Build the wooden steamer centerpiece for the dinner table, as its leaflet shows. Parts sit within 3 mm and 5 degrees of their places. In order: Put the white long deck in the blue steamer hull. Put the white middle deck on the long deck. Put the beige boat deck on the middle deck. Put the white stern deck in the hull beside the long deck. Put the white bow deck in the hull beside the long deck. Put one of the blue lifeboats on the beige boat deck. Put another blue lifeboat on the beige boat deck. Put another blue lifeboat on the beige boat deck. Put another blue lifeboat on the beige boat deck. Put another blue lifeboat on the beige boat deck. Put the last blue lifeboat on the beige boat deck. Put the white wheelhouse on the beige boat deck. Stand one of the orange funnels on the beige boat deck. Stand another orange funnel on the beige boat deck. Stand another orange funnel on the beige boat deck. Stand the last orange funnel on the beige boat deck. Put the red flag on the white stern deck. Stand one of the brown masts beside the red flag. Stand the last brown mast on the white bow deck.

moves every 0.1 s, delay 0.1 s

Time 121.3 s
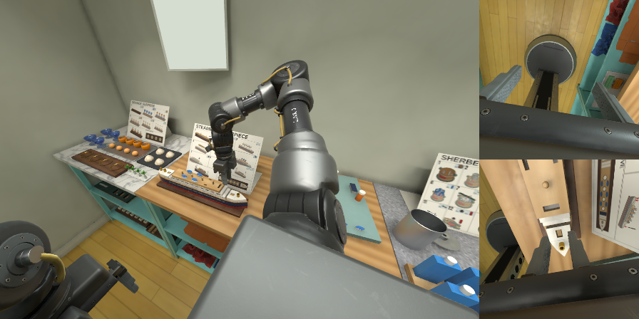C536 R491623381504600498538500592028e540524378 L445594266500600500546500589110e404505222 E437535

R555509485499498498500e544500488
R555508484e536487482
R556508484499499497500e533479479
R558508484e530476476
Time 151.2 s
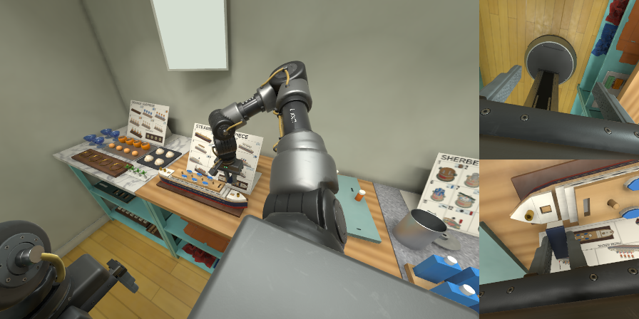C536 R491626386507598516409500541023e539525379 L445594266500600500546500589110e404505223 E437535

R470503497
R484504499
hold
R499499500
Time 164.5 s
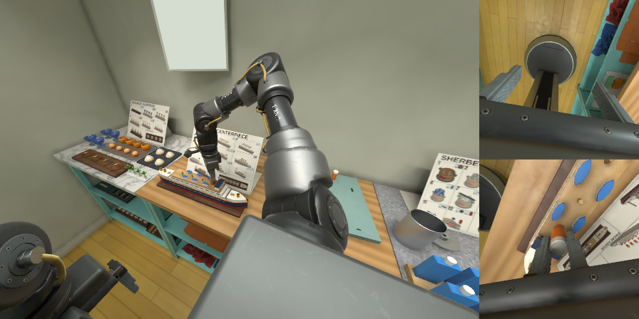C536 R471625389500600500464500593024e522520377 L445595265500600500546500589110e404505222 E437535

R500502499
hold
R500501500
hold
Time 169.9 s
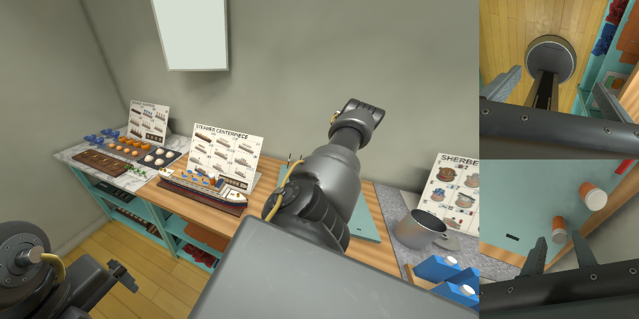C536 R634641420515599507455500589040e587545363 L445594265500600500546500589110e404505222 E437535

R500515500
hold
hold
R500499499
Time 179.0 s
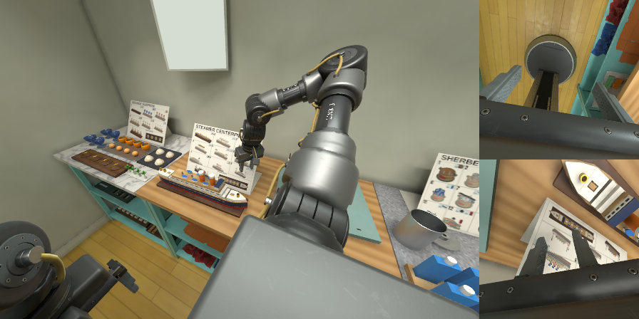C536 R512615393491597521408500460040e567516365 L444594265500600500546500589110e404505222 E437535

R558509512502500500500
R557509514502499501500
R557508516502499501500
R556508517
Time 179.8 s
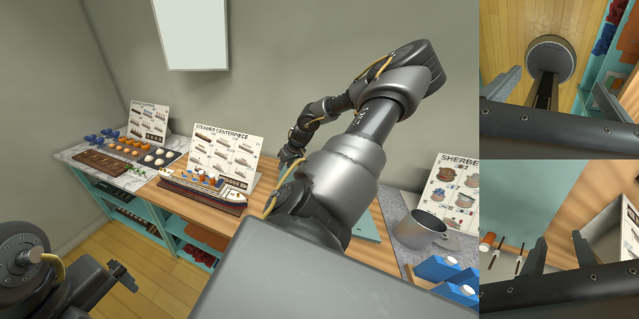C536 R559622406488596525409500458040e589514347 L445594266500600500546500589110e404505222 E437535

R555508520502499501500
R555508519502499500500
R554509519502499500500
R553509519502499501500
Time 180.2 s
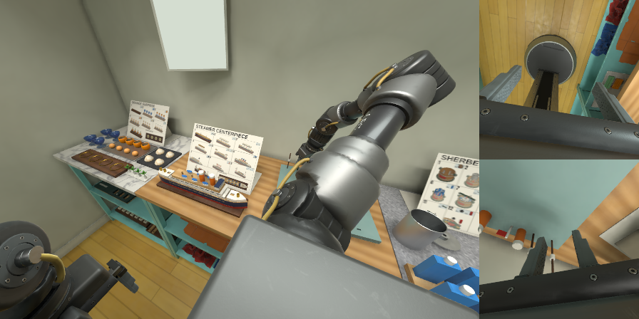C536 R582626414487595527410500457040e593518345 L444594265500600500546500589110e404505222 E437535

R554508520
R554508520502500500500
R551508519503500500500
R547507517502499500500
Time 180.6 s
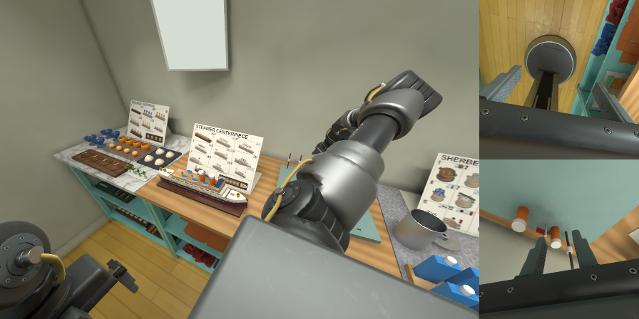C536 R604630422485595529410499456040e596527348 L445594265500600500546500589110e404505222 E437535

R536505513502499500500
R523503509
R511501504
R503500501
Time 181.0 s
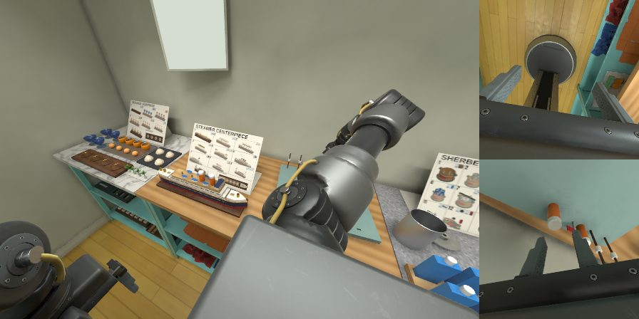C536 R617632427484594530411500455040e597537351 L444594265500600500546500589110e404505222 E437535

hold
hold
hold
R501511500
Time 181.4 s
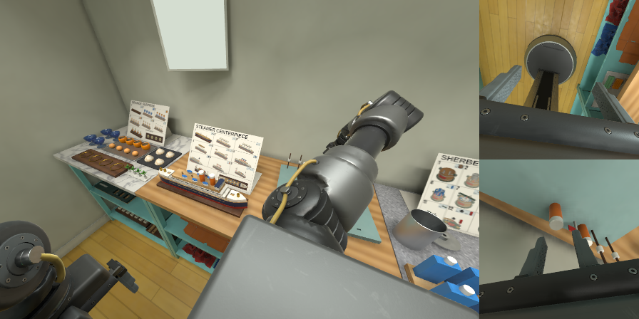C536 R617632427485594531411500455040e597538352 L445594266500600500546500589110e404505222 E437535

R502522500
R501529501
R501528501
R500522500
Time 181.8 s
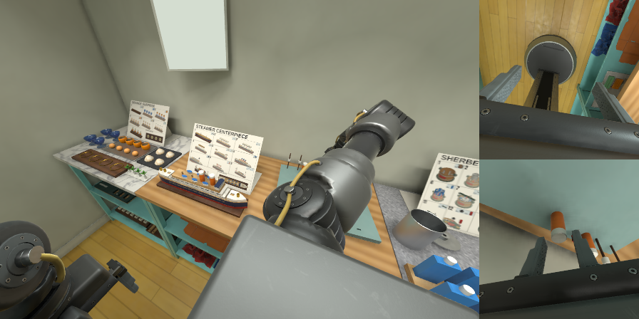C536 R618641427484594531411500455040e597544353 L445594265500600500546500589110e404505222 E437535

R499514499
R500506499
hold
R500500500
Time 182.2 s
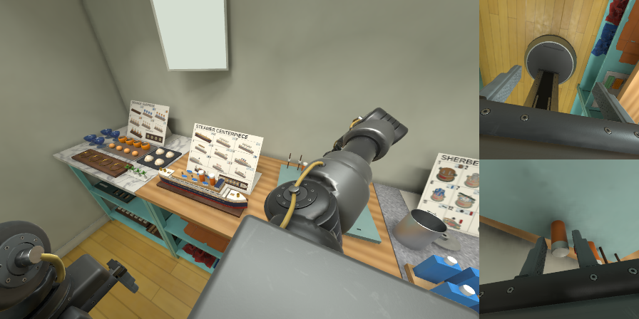C536 R618646427485594531411500455040e597549354 L445594266500600500546500589110e404505222 E437535

R500500500500500500474
hold
hold
hold
hold
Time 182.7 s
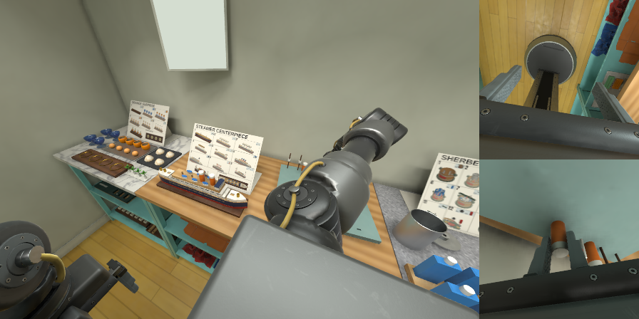C536 R618646427485594531411500455024e597550354 L445594265500600500546500589110e404505222 E437535

hold
R496488497
R490476494500499500500
R478468488500498500500
R463469482500496501500e503457483
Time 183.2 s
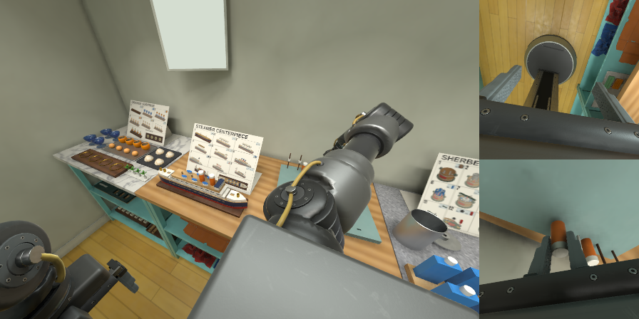C536 R616642426485594531411501455024e597544352 L444594265500600500546500589110e404505222 E437535

R453474478500494501500e502459482
R450480477500493501500e500465484
R449485476499493501500e499471486
R448488476499494501500 L500500500
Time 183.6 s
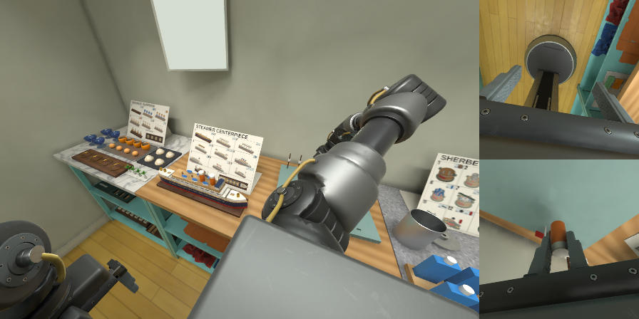C536 R599631419483594530414501448024e598527346 L445594266500600500546500589110e404505223 E437535

R449489475499494500500
R449490475500494500500
R449490474500494501500
R448490475500494501500
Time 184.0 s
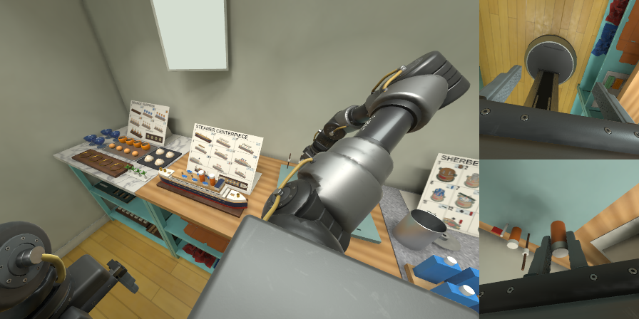C536 R578626409481594528419501441024e596518342 L444595265500600500546500589110e404505222 E437535

R448490476500494500500
R448490477499494500500
R447490480499493501500
R446489482500493501500
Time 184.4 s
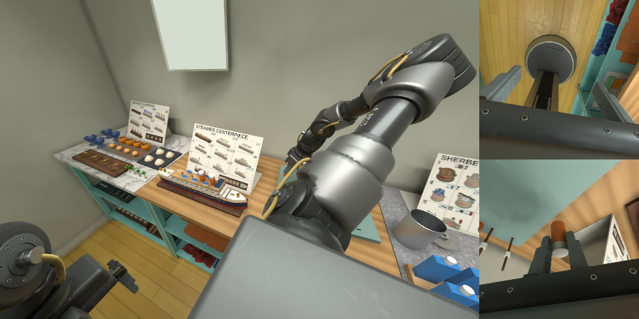C536 R557622399478594526424501435024e593512341 L444595265500600500546500589110e404505222 E437535

R446490484500494500500
R445490486500494500500
R444490489500493500500
R443489493500493501500
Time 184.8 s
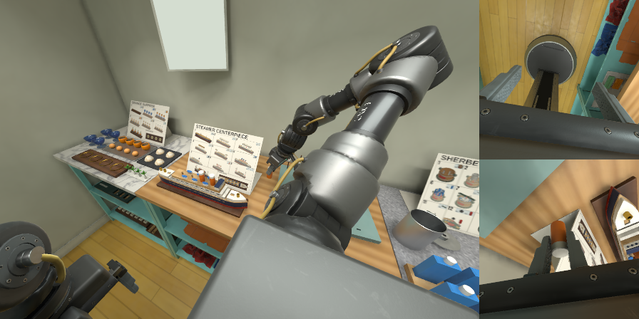C536 R534618392476594524430500428024e586509347 L444594265500600500546500589110e404505223 E437535

R443489495499494501500
R444489497499494500500
R444490500500494500500
R443490503500493500500
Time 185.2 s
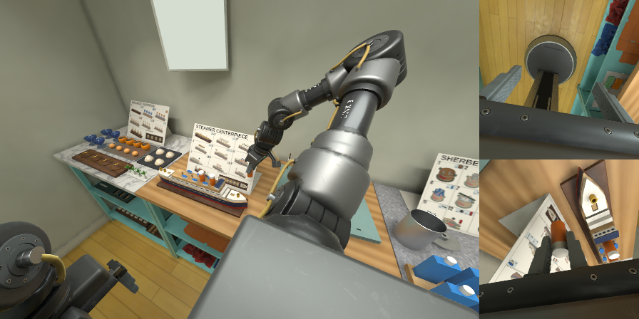C536 R511614390474594521437500422024e576510357 L444594265500600500546500589110e404505222 E437535

R443489506500493501500
R443489508500494501500
R444489510501494501500e454497517
R444489510501494501500e449491512
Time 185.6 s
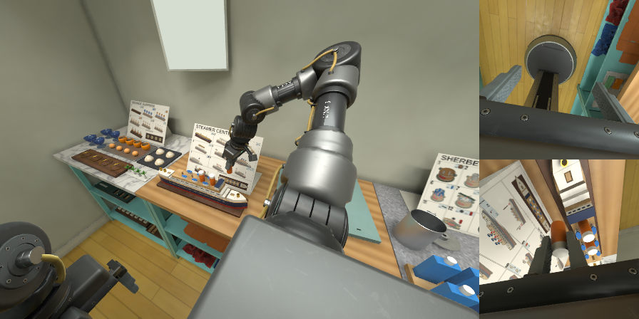C536 R488610392472594518445500417024e561514368 L444595265500600500546500589110e404505222 E437535

R443490510501494501500
R442493511500494501500
R443499511500493501500
R445507511500493501500
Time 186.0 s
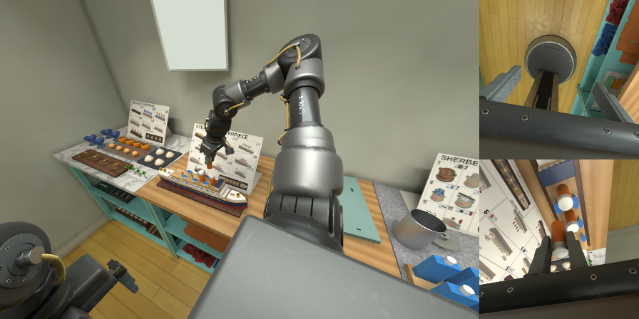C536 R465607397471594516452500413024e539510372 L445594265500600500546500589110e404505223 E437535

R454519509501495501500
R465528507501496501500
R480527504
R492520502
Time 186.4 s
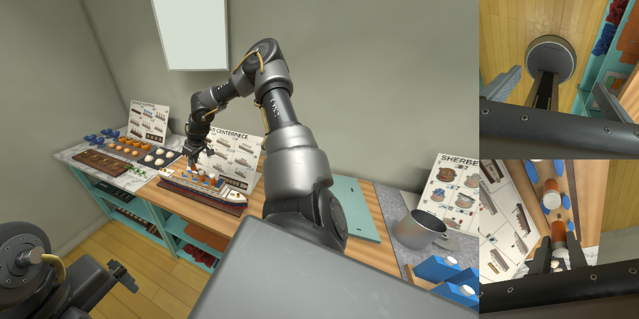C536 R447614400470594514458500409024e518514374 L445594265500600500546500589110e404505222 E437535

R499510501
hold
hold
hold
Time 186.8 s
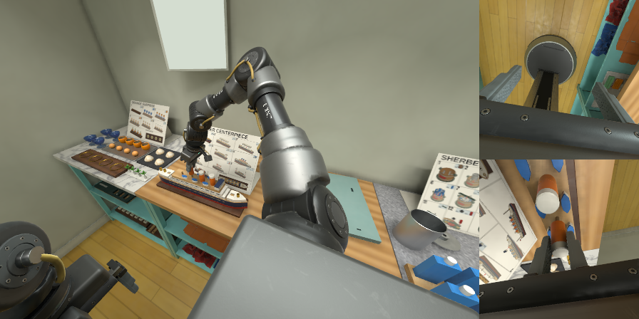C536 R444620401469594514459500409024e514517375 L444594265500600500546500589110e404505222 E437535

hold
R500501500
R500502499
R500504499500499499500
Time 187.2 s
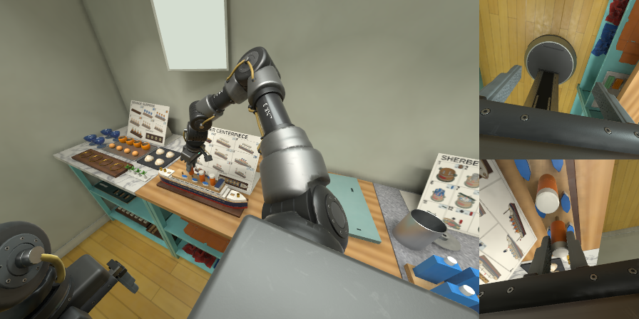C536 R444620401469594514459500409024e515517375 L445594265500600500546500589110e404505222 E437535

R500504499
R500505500500500500500
R500505500
R500505500
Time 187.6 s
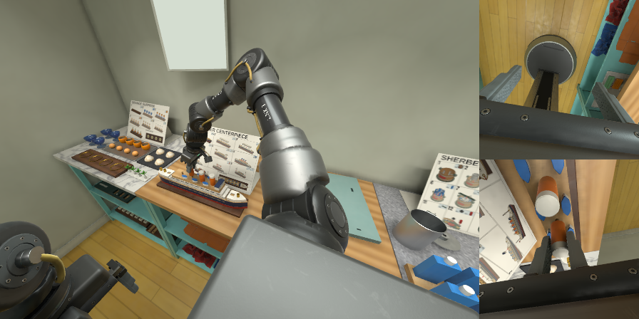C536 R444621401469594514460500409024e514518376 L445594265500600500546500589110e404505222 E437535

R500505499
R500505499
R500505499
R500505500
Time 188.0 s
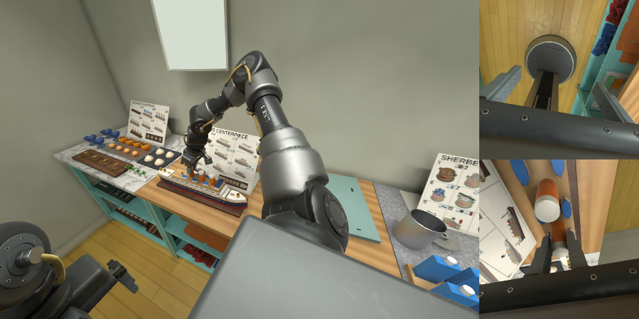C536 R444624401469594514459500409024e513519376 L444594265500600500546500589110e404505222 E437535

R500504500
R500502500
R500501500
hold
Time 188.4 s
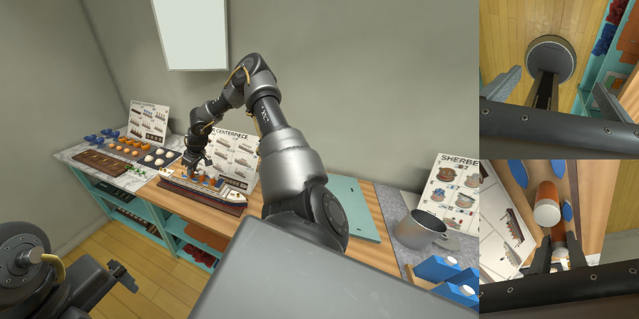C536 R444625401469594514459500409024e512520377 L444594265500600500546500589110e404505222 E437535

hold
R500500500500500500513
hold
hold
hold
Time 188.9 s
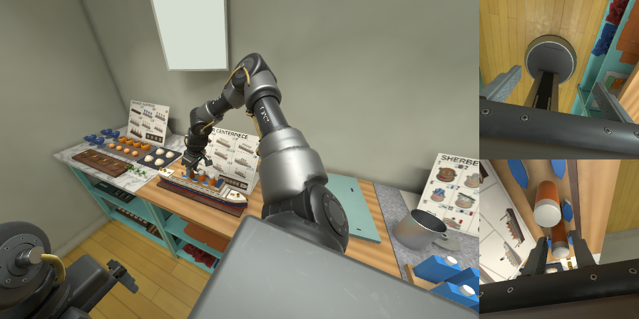C536 R444626401469594514459500409037e513520377 L444594265500600500546500589110e404505222 E437535

R500495499
R500488499
R500481500
R500478500
R507475498500501500503
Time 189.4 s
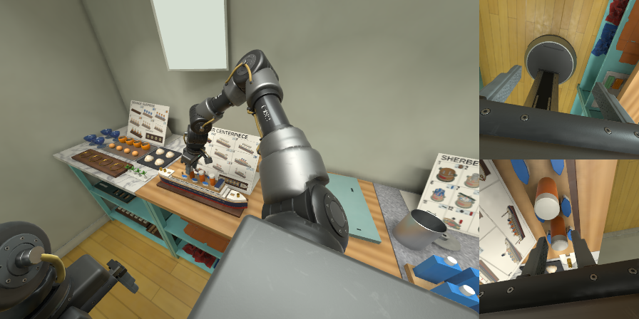C536 R444621401469594514459500409037e514518376 L444594265500600500546500589110e404505222 E437535

R519473496500502500500
R534475494500504500500
R548484491500505500500
R557495489500506499500
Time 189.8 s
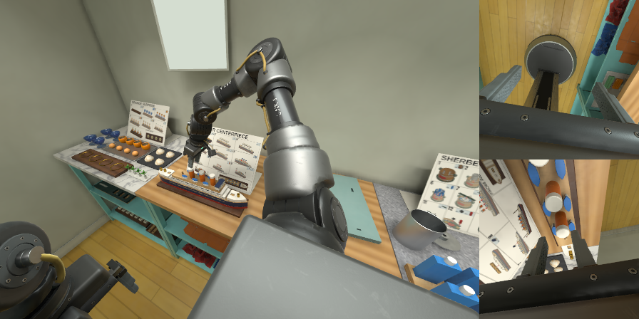C536 R452611399469594515457500410037e524512374 L445595265500600500546500589110e404505222 E437535

R559502489500507499500
R558506489500507499500
R558509488499507500500
R558510489499507500500e554511487
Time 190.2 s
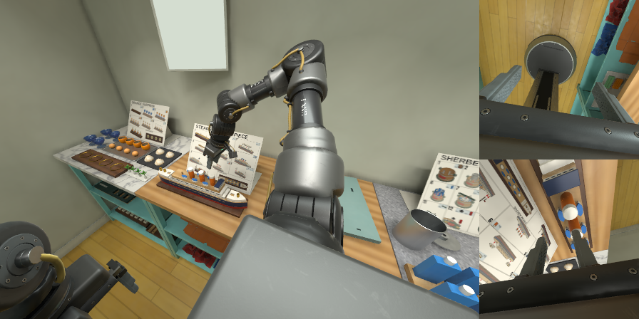C536 R475610395471594518449500414040e548514372 L444594265500600500546500589110e404505222 E437535

R559510490500507499500
R560509493500507499500
R560509496500507499500
R560510500500507499500
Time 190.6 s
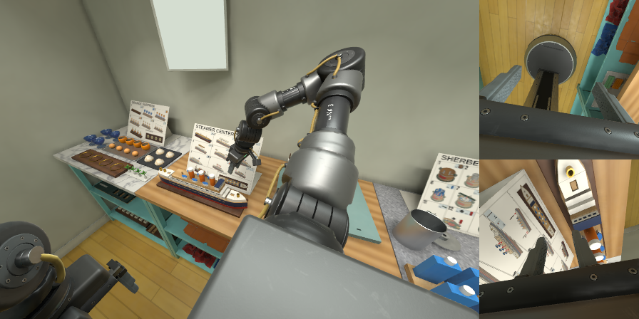C536 R498614391472594520441500420040e569516365 L444594265500600500546500589110e404505222 E437535

R560510504500508499500
R559510509500508500500
R558509513500507500500
R557509516500507499500
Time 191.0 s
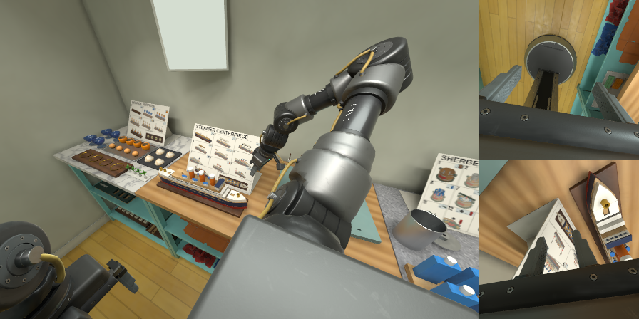C536 R523618392475594523432500427040e582513353 L444594265500600500546500589110e404505222 E437535

R556509520500508499500
R554509524500508500500
R552509528500507500500
R551509531500507499500
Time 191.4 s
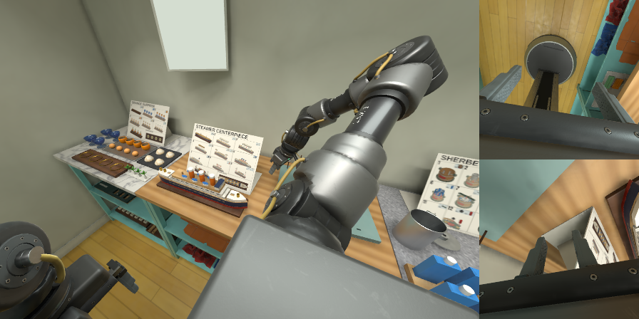C536 R546622400477594525425500434040e589513346 L444594265500600500546500589110e404505222 E437535

R549509533500507499500
R548509534501507500500
R547509535501507500500
R547508535500507500500
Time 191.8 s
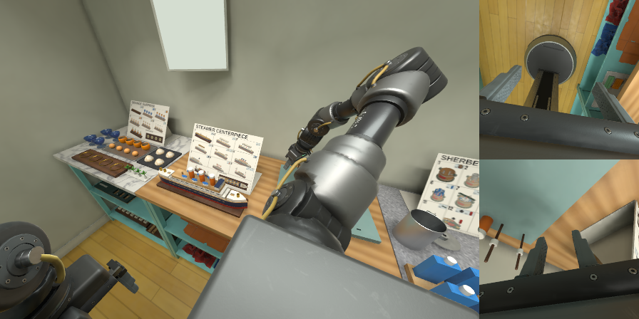C536 R566626413480594527419500442040e591518348 L444594265500600500546500589110e404505222 E437535

R546508536500507500500
R546508535501507499500
R543508533501506499500
R536507527501505499500
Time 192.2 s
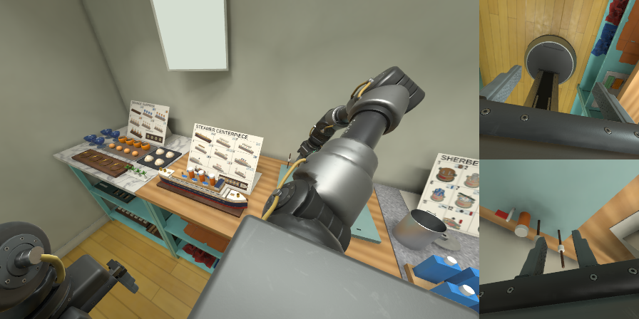C536 R586629428482594529414499450040e590527354 L444594265500600500546500589110e404505222 E437535

R526505520500504500500
R515502512
hold
R501500500501501499500
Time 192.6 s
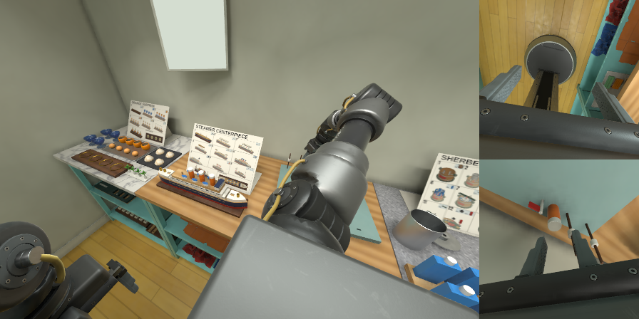C536 R597632437484594530411499454040e588536359 L444594265500600500546500589110e404505222 E437535

hold
hold
R501510501
R502522501
